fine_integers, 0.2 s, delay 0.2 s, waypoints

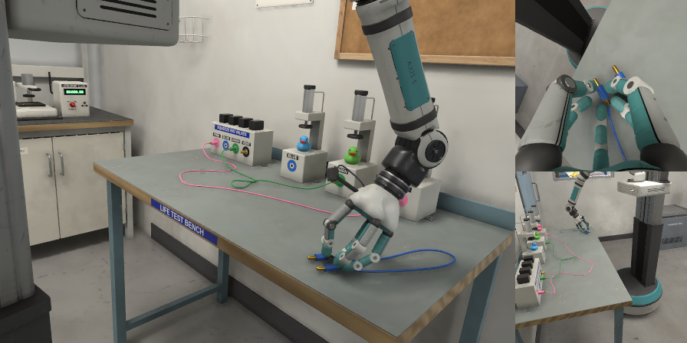R 419 -257 30, -45 33 -83, 66 -50 -56, 30, tips 0 -23 146, 21 -7 146, 14 19 146, -13 19 147, -22 -7 146. Base. Camera -188 -505 358, 78 57 -27, 60 -80 7
41923,-25745,3001,-23134,-11587,3587,3049,0,-2328,14645,2124,-661,14650,1395,1917,14637,-1320,1853,14698,-2152,-716,14628,0,0,0

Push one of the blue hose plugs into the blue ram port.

41744,-25534,2299,-23130,-11584,3592,1590,0,-1447,14646,1256,-406,14655,882,1253,14638,-850,1217,14640,-1381,-459,14630,5,57,0
